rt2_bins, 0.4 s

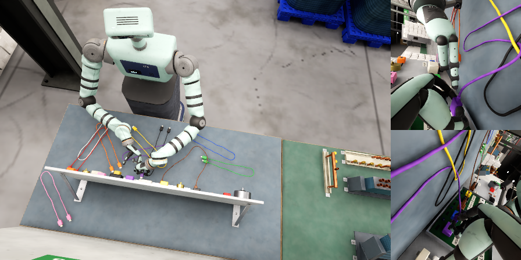R 564 23 70, 94 -8 -34, 8 100 0, 60, tips 12 -11 103, 13 88 104, 5 37 62. L 604 83 56, 50 0 -87, -1 100 0, 7, tips 15 -26 91, 15 -52 91, 6 -38 52. Base. Camera 757 334 1290, -36 0 -93, -16 99 6

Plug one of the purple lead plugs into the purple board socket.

0 128 128 128 128 128 128 63 128 128 128 128 128 128 128 128 128 135 128 128 134 122 124 255 128 128 128 128 128 128 128 128 128 128 128 128
